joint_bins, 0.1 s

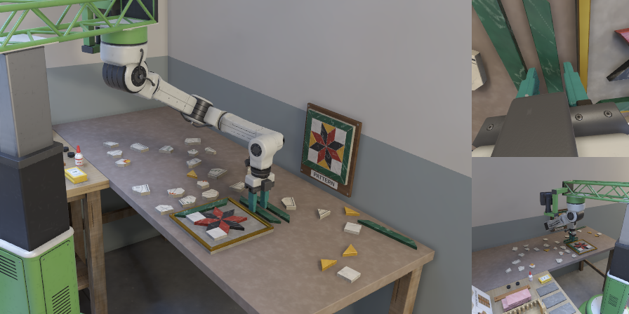R joints 5 60 96 91 -60 -86 14, 557 -382 22, 0 0 -100, -92 40 0, 40. Torso joints 500. Base. Camera -898 -1068 897, 81 44 -40, 49 -87 5

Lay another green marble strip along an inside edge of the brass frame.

128 128 128 129 128 128 128 0 128 128 128 128
